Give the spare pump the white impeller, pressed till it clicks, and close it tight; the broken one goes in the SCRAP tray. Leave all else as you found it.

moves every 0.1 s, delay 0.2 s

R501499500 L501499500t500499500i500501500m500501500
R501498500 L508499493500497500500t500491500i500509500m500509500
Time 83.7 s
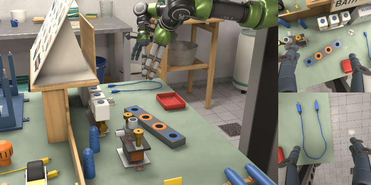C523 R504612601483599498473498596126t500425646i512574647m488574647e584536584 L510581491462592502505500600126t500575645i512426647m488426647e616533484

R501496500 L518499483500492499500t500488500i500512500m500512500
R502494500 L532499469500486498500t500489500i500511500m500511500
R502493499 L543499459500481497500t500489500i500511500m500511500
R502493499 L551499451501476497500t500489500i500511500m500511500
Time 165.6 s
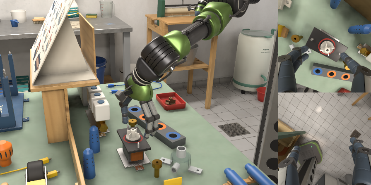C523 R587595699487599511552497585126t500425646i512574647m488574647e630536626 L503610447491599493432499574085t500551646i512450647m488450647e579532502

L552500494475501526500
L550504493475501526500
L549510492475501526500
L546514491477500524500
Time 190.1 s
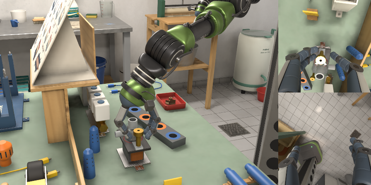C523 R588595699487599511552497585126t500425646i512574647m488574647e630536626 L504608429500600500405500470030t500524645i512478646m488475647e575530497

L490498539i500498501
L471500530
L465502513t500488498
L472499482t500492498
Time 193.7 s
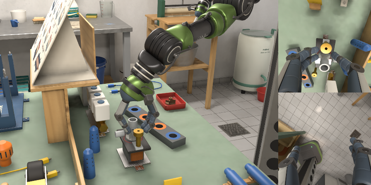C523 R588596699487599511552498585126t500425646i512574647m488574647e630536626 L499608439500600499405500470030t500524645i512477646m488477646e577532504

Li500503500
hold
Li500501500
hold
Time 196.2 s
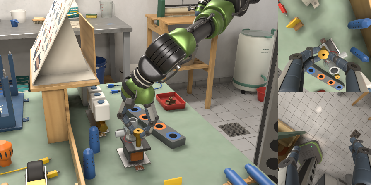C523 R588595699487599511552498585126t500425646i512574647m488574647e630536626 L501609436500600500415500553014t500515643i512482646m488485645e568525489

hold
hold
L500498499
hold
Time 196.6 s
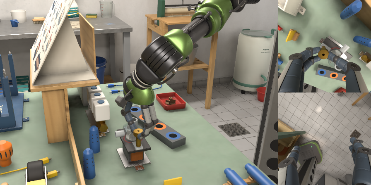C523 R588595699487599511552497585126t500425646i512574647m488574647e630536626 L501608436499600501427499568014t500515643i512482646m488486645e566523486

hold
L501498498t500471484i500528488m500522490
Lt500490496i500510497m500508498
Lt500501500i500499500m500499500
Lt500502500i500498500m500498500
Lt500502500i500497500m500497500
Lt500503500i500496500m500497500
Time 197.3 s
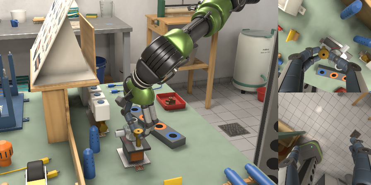C523 R588595699487599511552498585126t500425646i512574647m488574647e630536626 L501608436499600501427499568019t500518644i512480646m488483646e566523486

Lt500514500i500488500m500486500
L501497500t500517501i500488500m500482500
L502486502t500512501m500486500
L501476506m500494501
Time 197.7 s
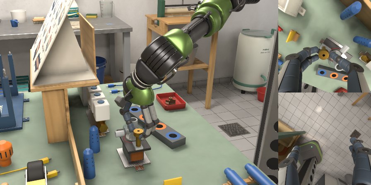C523 R587595699487599511552497585126t500425646i512574647m488574647e630536626 L501608435499600501427499568041t500529645i512471646m488472646e566523485

L499476524499502499500
L497485545499503499500
L495493560499505499500m500501500
L494497565499505499500t500501500
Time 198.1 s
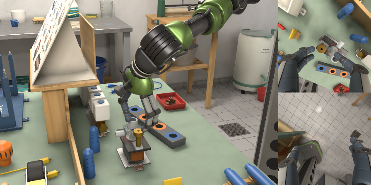C523 R588595698487599511552497585126t500425646i512574647m488574647e630536626 L500601442500600500428500569051t500534645i512466646m488465647e569527493

L494499566499506499500
L494502566499506499500
L495511562499506499500
L495523557499506499500
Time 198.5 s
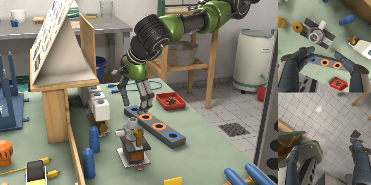C523 R588595699487599511552497585126t500425646i512574647m488574647e630536626 L498601465501600498433502574052t500535645i512466646m488466647e576532506

L496536544500505499500
L498544530500504499500
L499541515500503500500
L500532506
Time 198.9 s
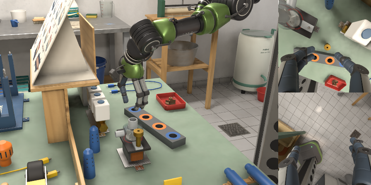C523 R588595699487599511552498585126t500425646i512574647m488574647e630536626 L496612482503600497438504578052t500535645i512466646m488466647e578533512

L501519502
L502508501500501500500
L501501500
hold
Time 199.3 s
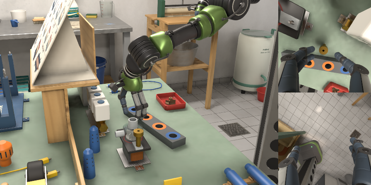C523 R588595699487599511552497585126t500425646i512574647m488574647e630536626 L496621484503600497439504579052t500535645i512466646m488466647e576533511

hold
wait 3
L501500499
hold
hold
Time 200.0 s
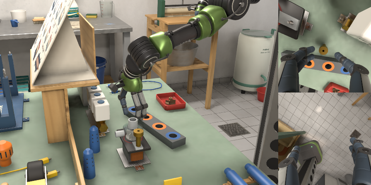C523 R588595699487599511552498585126t500425646i512574647m488574647e630536626 L496621484503600496440505580052t500535645i512466646m488466647e576533511

hold
L501506499t500496500i500504500m500504500
L501513499t500495500i500505500m500505500
L501515499m500505500
L501512500t500495500i500505500m500505500
L501506500t500495500i500505500m500505500
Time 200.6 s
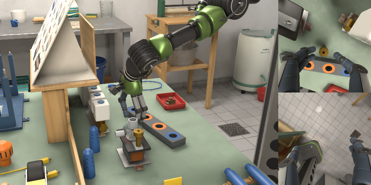C523 R588595699487599511552498585126t500425646i512574647m488574647e630536626 L496624484503600496440505580044t500531645i512470646m488470647e574532510

Li500505500m500505500
L501500500t500496500i500505500m500505500
Lt500496500i500505500m500505500
Lt500496500i500505500m500505500
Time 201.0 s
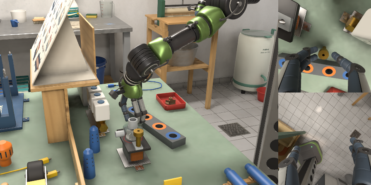C523 R588595699487599511552498585126t500425646i512574647m488574647e630536626 L496626483503600496440505580033t500526645i512476646m488475647e573532509

Lt500496500i500505500m500505500
Lt500496500i500505500m500505500
Lt500496500i500505500m500505500
Lt500496500i500505500m500505500
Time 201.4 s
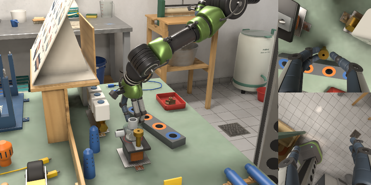C523 R588595699487599511552498585126t500425646i512574647m488574647e630536626 L496626483503600496440505580023t500521645i512481647m488481647e573532509

Lt500501500i500501500m500501500
Lt500493498i500505498m500505498
Lt500486495i500510496m500511496
Lt500480491i500514494m500514494
L500497500500499500500t500482492m500514494
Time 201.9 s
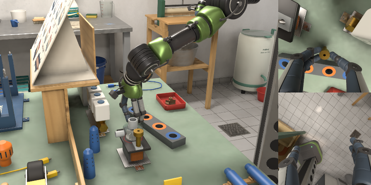C523 R588595699487599511552498585126t500425646i512574647m488574647e630536626 L496626483503600496440505580019t500520645i512484647m488484647e573532509

L500487500500495501500i500515494m500515494
L501475499500489501500i500516494m500516494
L501466497500480500500
L501463494500472500500
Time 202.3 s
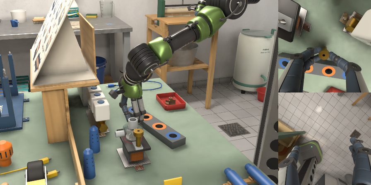C523 R588595699487599511552497585126t500425646i512574647m488574647e630536626 L496624483503600496437504578016t500517644i512484646m488484647e576533511

L500464490500467500500
L499467487500466500500
L498472482500466500500
L497476478500466500500
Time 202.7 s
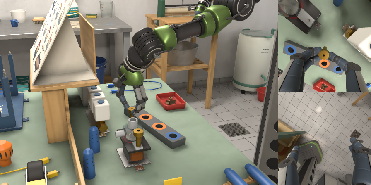C523 R588595699487599511552498585126t500425646i512574647m488574647e630536626 L496612481504600498415504552016t500517644i512484646m488484647e582534515

L497482473500465500500
L497487469500465500500
L497492465499465500500
L496496464499467500500
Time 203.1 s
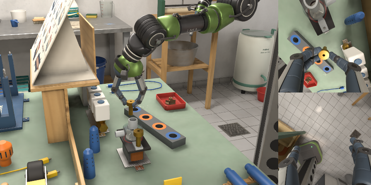C523 R588595699487599511552498585126t500425646i512574647m488574647e630536626 L495604473505600500401505513016t500517644i512484646m488484647e583534514

L497501470499474500500
L498505478500483500500
L500505489500491500500
L500502495
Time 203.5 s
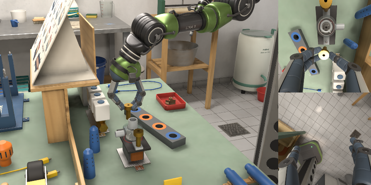C523 R588595699487599511552498585126t500425646i512574647m488574647e630536626 L493603461505600501403505476016t500517644i512484646m488484647e579533511

hold
hold
hold
hold
hold
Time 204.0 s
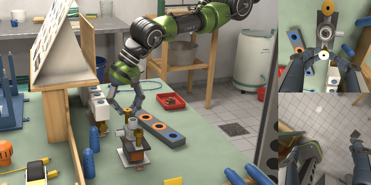C523 R588595699487599511552497585126t500425646i512574647m488574647e630536626 L493604459505600501405505471016t500517644i512484646m488484647e578533511

hold
L501499501
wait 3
L502501500501500499500
L502503499502500499500
L502505499
L502505499
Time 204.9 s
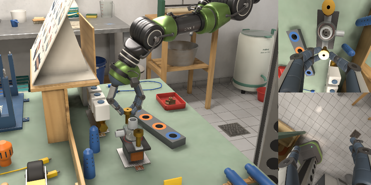C523 R588595699487599511552498585126t500425646i512574647m488574647e630536626 L493605460505600502405506471016t500517644i512484646m488484647e578533510

L501505500
L501504500
hold
hold
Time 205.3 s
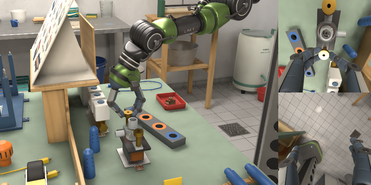C523 R588595699487599511552497585126t500425646i512574647m488574647e630536626 L493607459506600503405506471016t500517644i512484646m488484647e577533510

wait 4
L501498499t500484494m500516493
hold
hold
L501500499500502500500
L501501499500506500500
L501501500500519500500
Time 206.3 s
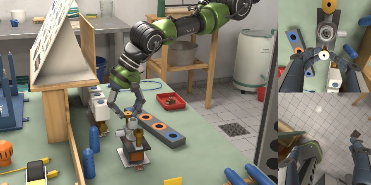C523 R588595699487599511552498585126t500425646i512574647m488574647e630536626 L493607459506600503405506471016t500518644i512484646m488484646e577533510

L501501500500532500500
L501501500500542500500
L501501500500545500500
L501500500500544500500
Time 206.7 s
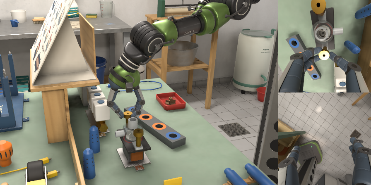C523 R588595699487599511552498585126t500425646i512574647m488574647e630536626 L493607460507600501400507502016t500518644i512484646m488484646e576532508

L501499500501540500500
L501497500501528500500
L501495500
hold
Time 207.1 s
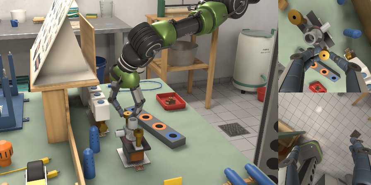C523 R588595699487599511552498585126t500425646i512574647m488574647e630536626 L493607460506600498412507548016t500518645i512484646m488484646e572531504

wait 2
L501497500t500487496i500512496m500512496
L500499500t500496499i500504499m500504499
L500499500500499500500t500501500i500499500m500499500
L501499500500495501500t500502500i500498500m500498500
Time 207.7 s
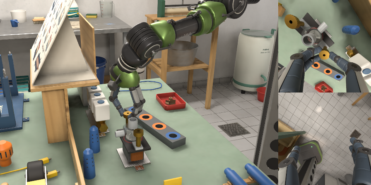C523 R588595699487599511552497585126t500425646i512574647m488574647e630536626 L493607460506600498414506551017t500519645i512484647m488484647e572530503

L501499499500476503500t500503499i500497499m500497499
L502500501500457506500t500503499i500497499m500497499
L501500509500447506500t500503500i500497500
L498499518500447504500t500501500
